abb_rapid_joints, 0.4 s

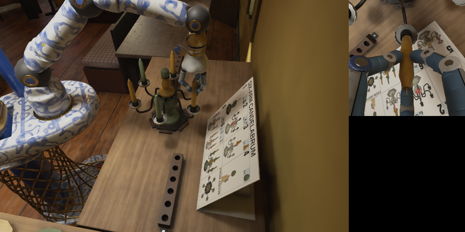R joints 13 44 -27 64 20 77 -24, 567 -255 1017, -1 3 -100, 97 -24 -2, 13, tips 0 -15 146, 12 7 146, -12 8 145. Torso joints 537. Base. Camera 265 -824 1551, 25 64 -72, 91 -41 -5
MoveAbsJ [12.8,44.3,-27.2,64.2,20.0,77.0,-24.3], vmax, fine, tool0;
g_MoveTo 13.0;
Set_thumb [0.0,-14.9,145.7];
Set_index [12.4,6.6,145.9];
Set_middle [-12.4,7.6,145.4];
Set_torso [537.5];
Set_base [0.0,0.0,0.0];

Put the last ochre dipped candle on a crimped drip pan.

MoveAbsJ [12.7,44.5,-27.0,65.3,20.1,75.9,-24.6], vmax, fine, tool0;
g_MoveTo 0.3;
Set_thumb [0.0,-3.8,139.9];
Set_index [-2.9,-1.5,136.5];
Set_middle [2.1,0.2,136.6];
